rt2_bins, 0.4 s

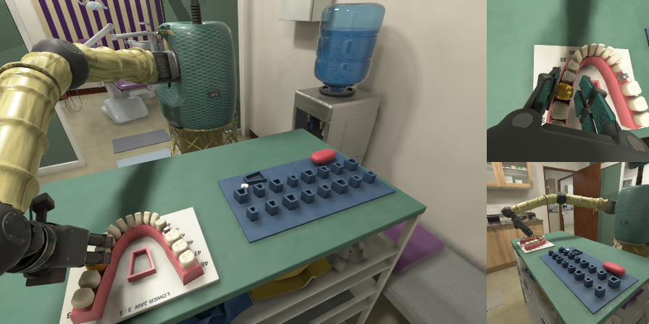R 852 -493 89, -54 18 -82, 33 94 -1, 37. Base. Camera 1250 -351 478, -76 36 -54, 44 90 -2

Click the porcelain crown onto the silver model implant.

0 123 140 155 129 130 162 189 128 128 128
